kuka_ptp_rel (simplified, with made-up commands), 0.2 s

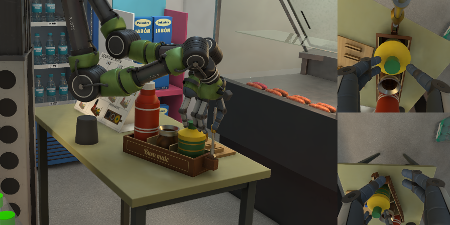R joints 25 6 111 32 -91 133, 504 -351 206, 0 0 -100, -86 -51 0, 32, tips 0 -25 145, 12 24 146, -12 24 146. L joints -37 31 67 41 -103 88, 486 -177 169, 0 -1 -100, -74 -68 0, 50, tips 0 34 145, 12 -33 146, -12 -33 146. Torso joints 738. Base. Camera 182 -1785 666, 13 95 -28, 99 -12 5

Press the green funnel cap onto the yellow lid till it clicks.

R: GRIP(31.5)
L: PTP_REL {A1 -1.26, A2 -0.20, A3 2.12, A4 0.29, A5 -0.64, A6 2.26}
